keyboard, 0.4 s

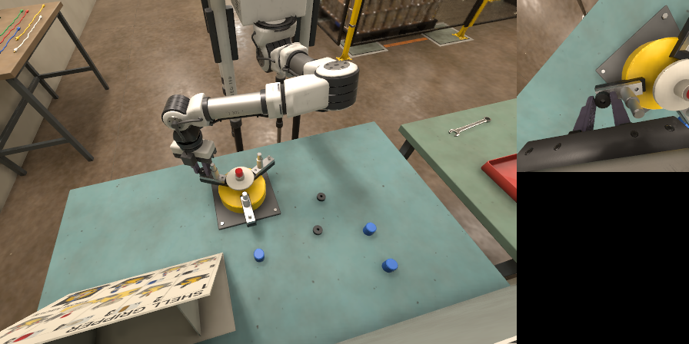R -203 572 432, 0 100 0, 97 0 -25, 27. Base. Camera 679, -4 81 59, 100 5 0

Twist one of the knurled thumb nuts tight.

> e51 x27
